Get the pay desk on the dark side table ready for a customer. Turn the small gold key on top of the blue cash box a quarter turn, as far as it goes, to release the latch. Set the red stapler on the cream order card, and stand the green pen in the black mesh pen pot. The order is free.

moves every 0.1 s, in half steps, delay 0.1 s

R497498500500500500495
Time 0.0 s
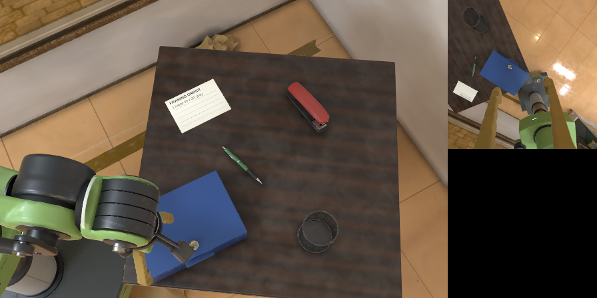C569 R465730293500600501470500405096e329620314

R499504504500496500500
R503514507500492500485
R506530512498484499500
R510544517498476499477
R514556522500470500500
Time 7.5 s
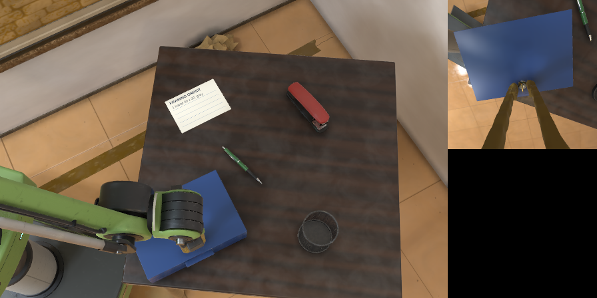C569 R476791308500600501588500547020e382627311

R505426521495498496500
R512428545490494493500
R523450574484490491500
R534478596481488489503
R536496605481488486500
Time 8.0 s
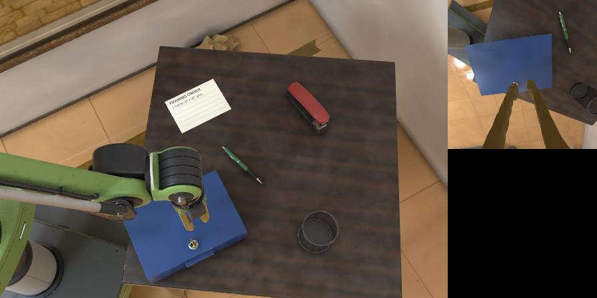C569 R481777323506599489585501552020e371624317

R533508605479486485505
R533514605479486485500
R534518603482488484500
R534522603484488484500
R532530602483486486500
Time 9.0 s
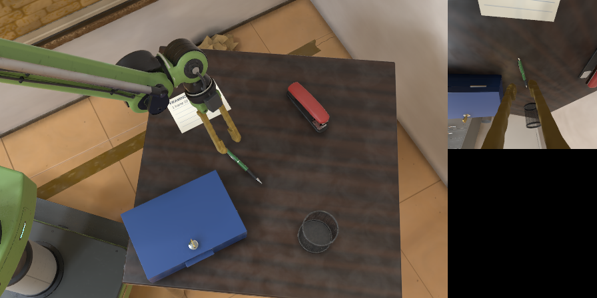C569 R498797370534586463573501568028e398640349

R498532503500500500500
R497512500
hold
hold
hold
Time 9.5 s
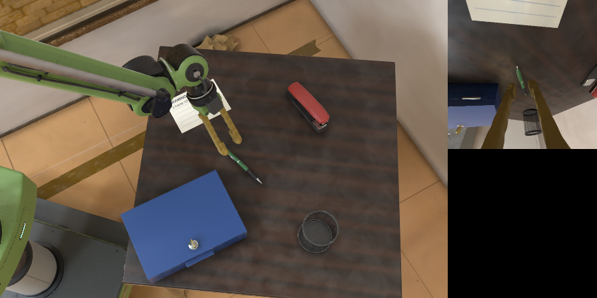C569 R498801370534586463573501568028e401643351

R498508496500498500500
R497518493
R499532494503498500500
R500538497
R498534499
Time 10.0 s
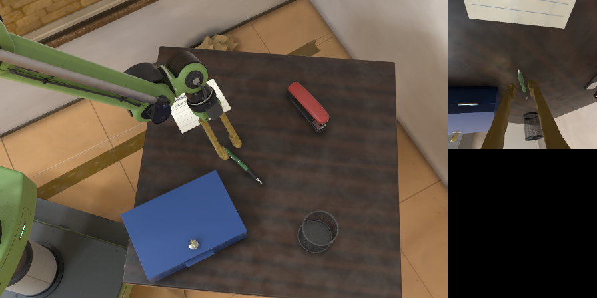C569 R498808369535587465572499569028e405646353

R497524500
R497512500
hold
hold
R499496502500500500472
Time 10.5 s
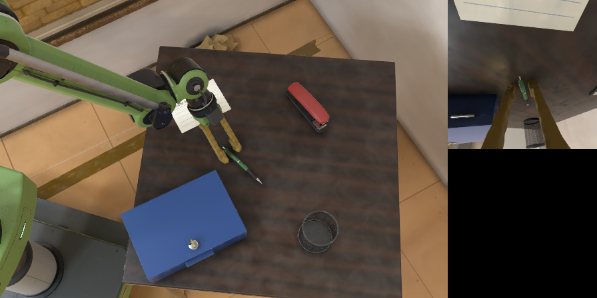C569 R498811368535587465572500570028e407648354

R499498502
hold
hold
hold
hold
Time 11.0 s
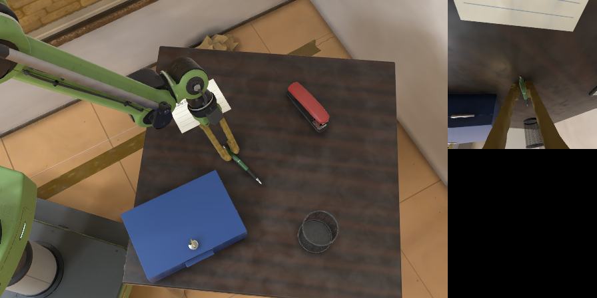C569 R498811369535587465572500570011e407648354

hold
hold
hold
hold
R499480502
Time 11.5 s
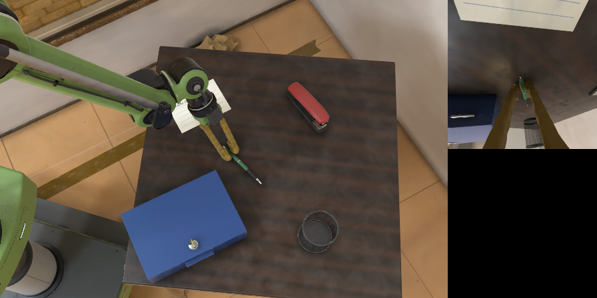C569 R498811369535587465572500570010e407648354

R500460500
R501434496502500501500
R506414492504502505500
R513400485509504509500
R521400478515506511500
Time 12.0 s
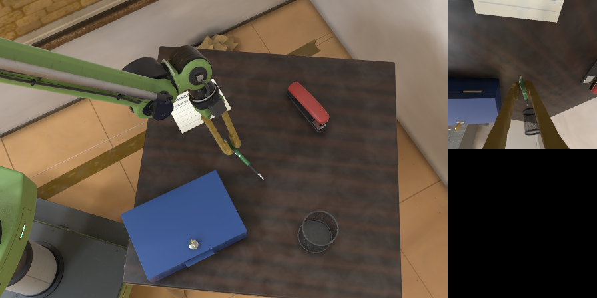C569 R499793367530589467573501568010e396638345

R531408468520510517500
R535418461525512520500
R539434459528512520500
R538446458526512519500
R539456459528512520500
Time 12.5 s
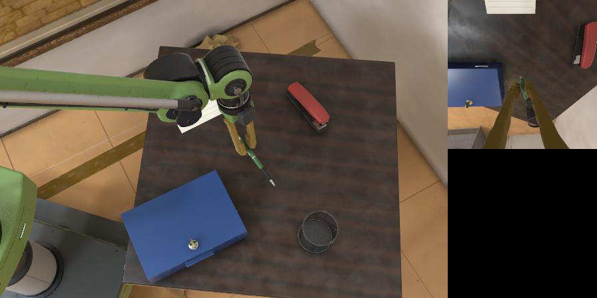C569 R509773357510599486580500560010e390632330

R541462460528512520500
R539468459529512518500
R538472461529512518500
R538474461529512518500
R540474462530512517500
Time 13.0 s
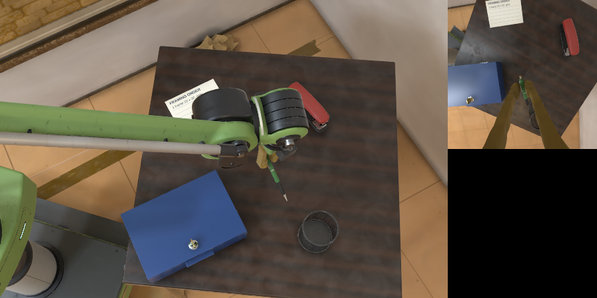C569 R520764346492599513586500551010e399635321

R538474461530512517500
R538474461531512515500
R540474462531512515500
R538474461531512515500
R539476459534512515500
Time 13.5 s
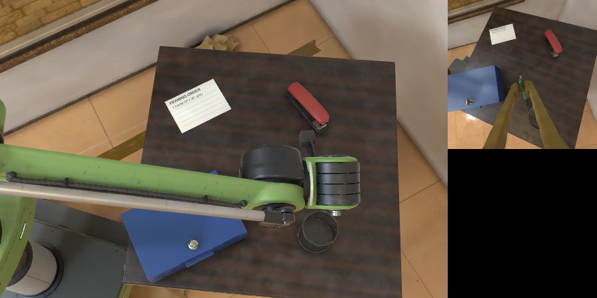C569 R531758335481589542591500541010e412643311

R541478460534512515500
R541480460532512513500
R540482462532512511500
R538488464532512511500
R535496468530510509500
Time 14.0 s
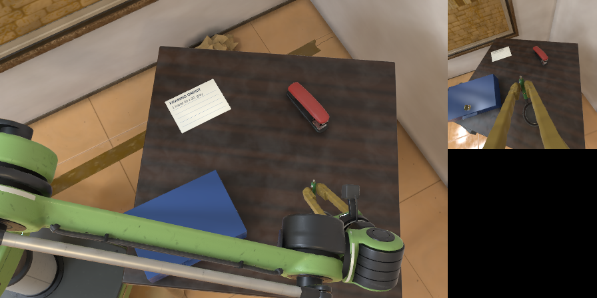C569 R542753325478569569595500530010e425655299

R524510478521508505500
R511520488510504503500
R501514498
R500504500
hold
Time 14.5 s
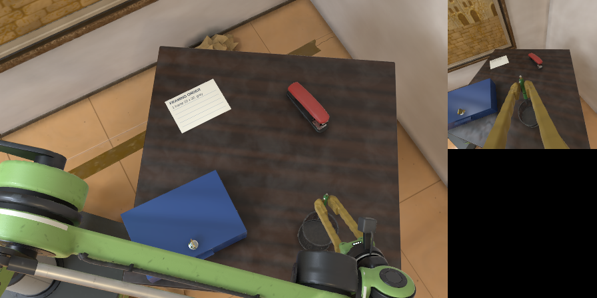C569 R546756321479561576596500527010e430661295

hold
R502516504
R505536504
R505562504
R499578502
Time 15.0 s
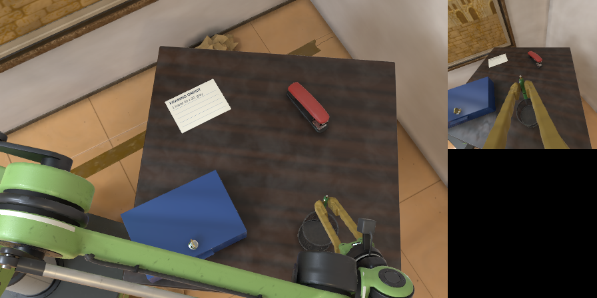C569 R547764322479561576596500527010e433664295

R499586502
R498584499
R498564499
R498544499
R498522499
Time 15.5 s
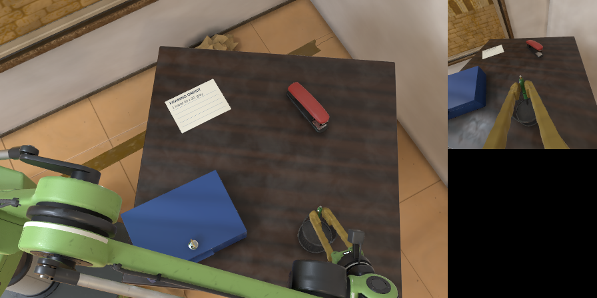C569 R547784322479561576596500527010e440673294

R499508502498502499514
hold
hold
R500498500
hold
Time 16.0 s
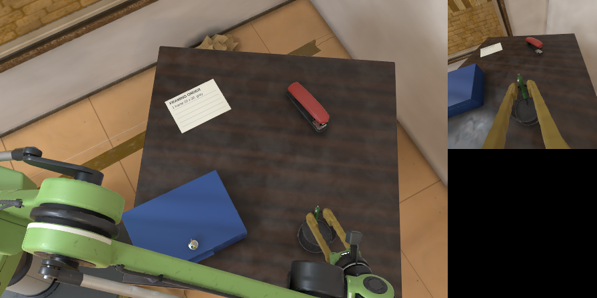C569 R547785322480562576596499526024e440674294

hold
hold
hold
R500482493
R502464487
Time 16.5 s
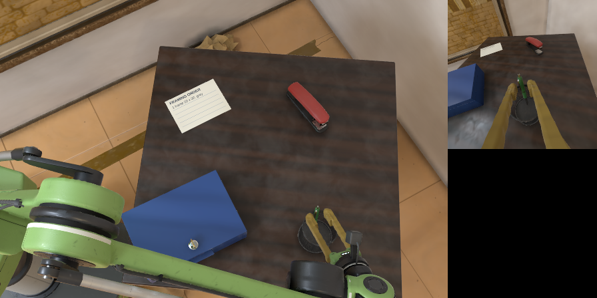C569 R547784321480562576596499526024e440673294

R505442479499498502500
R507434483496498499506
R504452525486494495500
R501482574476490492510
R499506600470490491500
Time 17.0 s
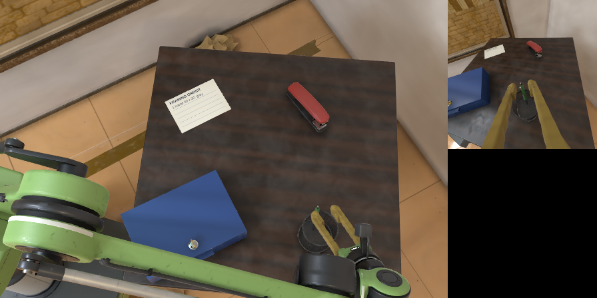C569 R549773325478570568595500531033e436666299

R496514601471490489506
R496518601472490487500
R498520602472490487505
R496516601472490487500
R495516600472490487505
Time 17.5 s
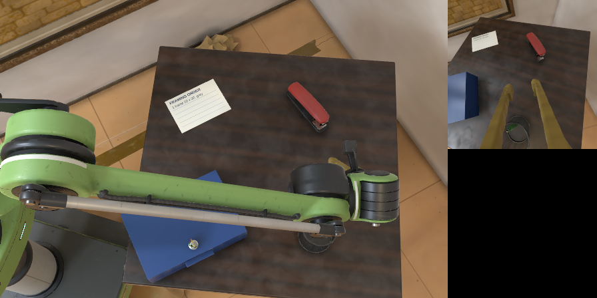C569 R548778352480587545592500540043e432661317

R496518601473490486500
R496516601474490484506
R498516602474490484500
R496516601473490486506
R498518599474490484500
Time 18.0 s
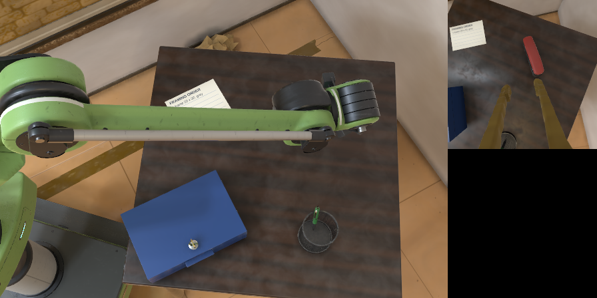C569 R548783380488597520587500549058e429661336

R498520599477490484504
R496522591479490485500
R499528580481492486500
R499532553487494491500
R497528525494496495500
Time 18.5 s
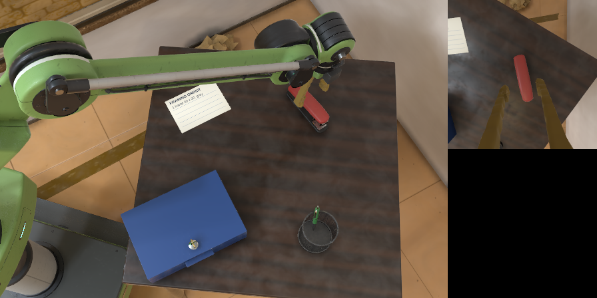C569 R548791402499600501583500556062e429667352

R498516506
hold
hold
hold
R500510497500502500500
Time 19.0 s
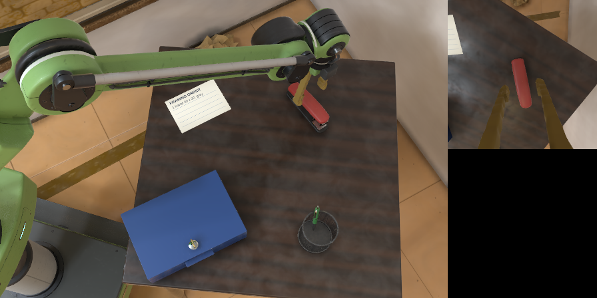C569 R548793402500600500582500557062e429668353

R499522494
R499538494
R500548497
R500554500
R497552500
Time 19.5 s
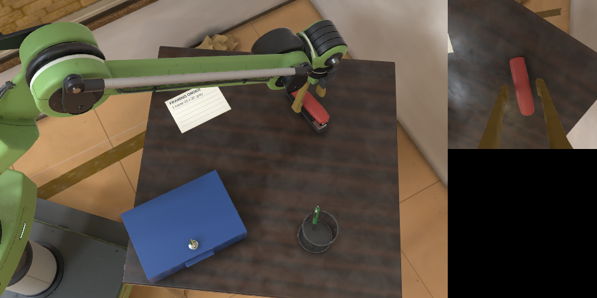C569 R548804401500600500583500556062e433673353

R497542500
R500528500
R500512500
hold
hold
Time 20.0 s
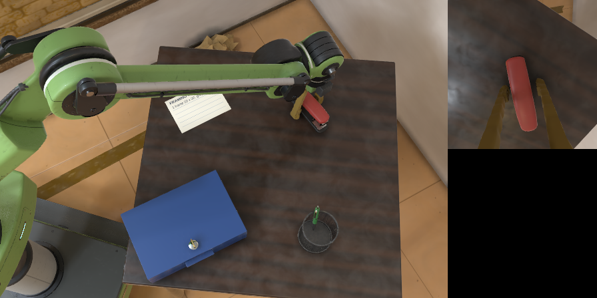C569 R548811401500600500583500556062e435677354

R497496500500500500460
R497498500500500500460
R497498500500500500460
R499498502500500500460
R499496502500500500460
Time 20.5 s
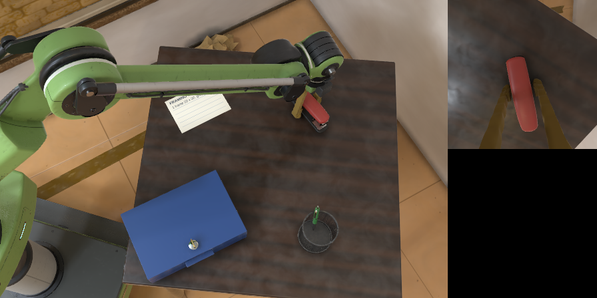C569 R548811401500600500583500556041e435676354

R499498502500500500460
hold
hold
hold
hold
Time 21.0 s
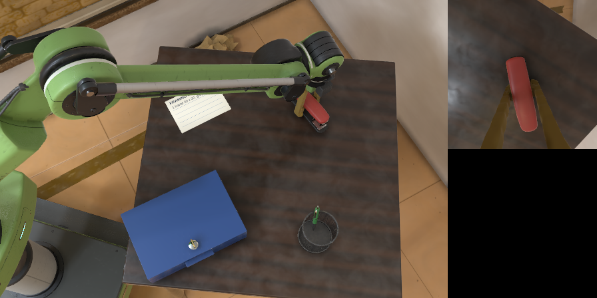C569 R548811401500600500583500556035e435677354

R497480500
R494462501500504500500
R479446502501514498500
R462442502501524498500
R449452503500532500500
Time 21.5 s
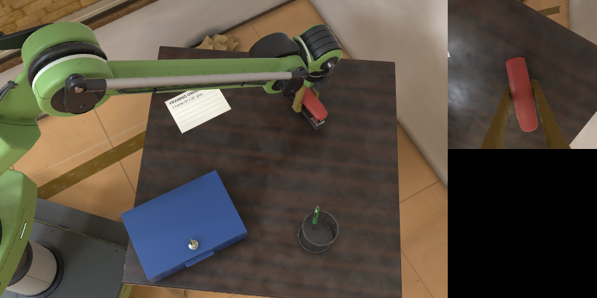C569 R544802401500600501588499548035e430669353

R445470505500536500500
R445482505499538502500
R443484504499538502500
R443490504500536500500
R440492504500536500500
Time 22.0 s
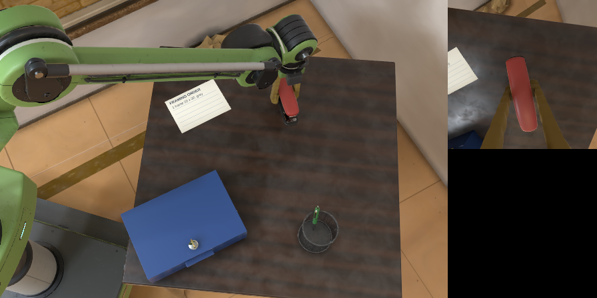C569 R529797402501600500599499515035e420658352

R443494504500538500500
R445496505500538503500
R443496504500536503500
R443496504500536500500
R443496504500536500500
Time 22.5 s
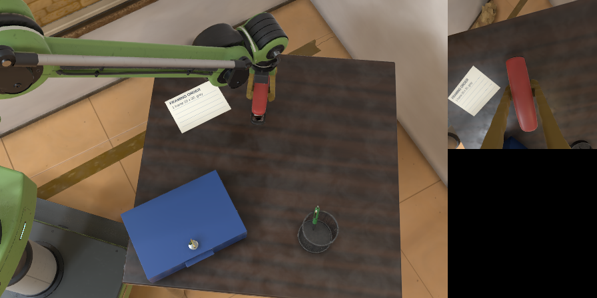C569 R514797403501600500598499480035e412651352

R443498504500538500500
R442498505500538503500
R442498505500536503500
R443498504500536500500
R443498504500536500500
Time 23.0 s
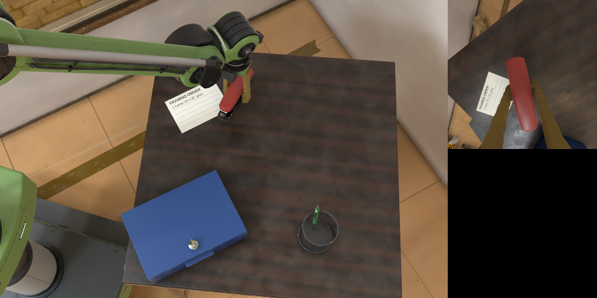C569 R499797404501600500585499447035e405646352

R443500504500536500500
R443502504502538501500
R443502504502538501500
R443504504499536502500
R445508505499534502500
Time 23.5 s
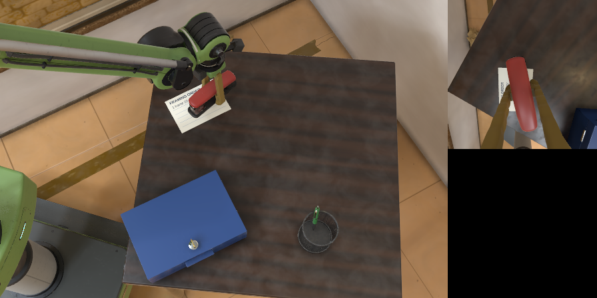C569 R484799405501600500562500421035e398642352

R450510504500532500500
R463516503502524501500
R478520504502514501500
R492512501
hold
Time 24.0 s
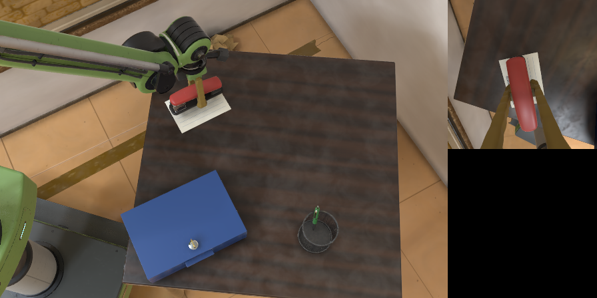C569 R476803406500600500546500411035e397642353

hold
hold
R500512500498500499500
R503528500
R503534500
R498528499500498500500
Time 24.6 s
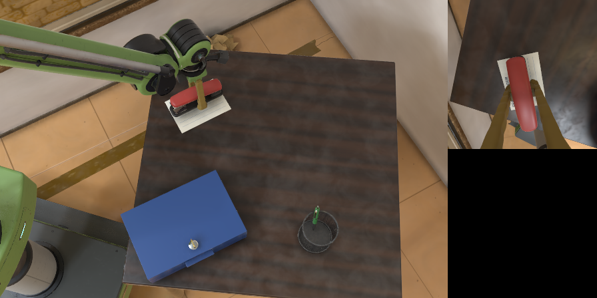C569 R477807406500600500546499411035e400645356

R497516500
R499508502500500500527
hold
hold
hold
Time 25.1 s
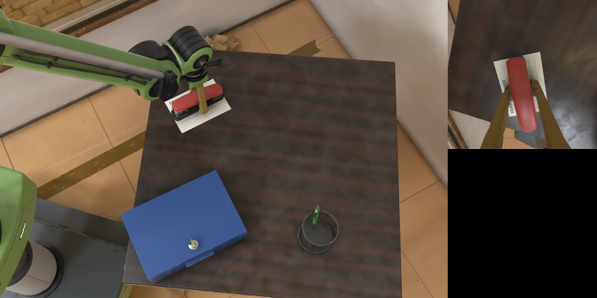C569 R477811406500600500547500412045e402646357

hold
hold
hold
hold
R497486500
R497468500
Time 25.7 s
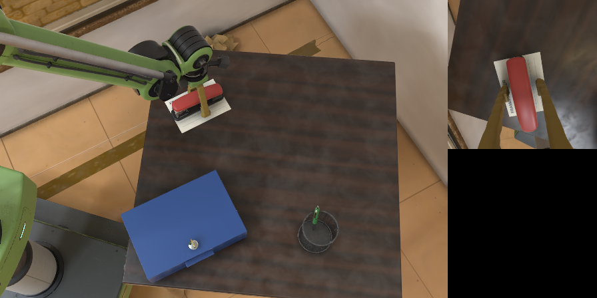C569 R477811406500600500547500412062e401646356

R497446500
R500430500500500500503
R500414500500500500503
R497408500500500500506
R497414500
